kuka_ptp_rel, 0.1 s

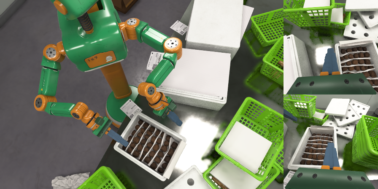R joints 62 33 -59 103 -133 54 25, 514 -4 172, 66 54 -53, 63 -77 0, 0. L joints 99 38 -95 93 -122 93 93, 503 238 170, 48 41 -78, 63 -77 -1, 0. Torso joints 758. Camera 706 101 1011, -41 3 -91, 29 95 -10

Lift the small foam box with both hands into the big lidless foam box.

R: PTP_REL {A1 -0.78, A2 0.65, A3 -0.08, A4 -0.38, A5 0.17, A6 -1.13, A7 -0.77}
R: GRIP(40.0)
L: PTP_REL {A1 -0.71, A2 -0.88, A3 -0.21, A4 -0.55, A5 -0.43, A6 -0.30, A7 0.63}
L: GRIP(40.0)
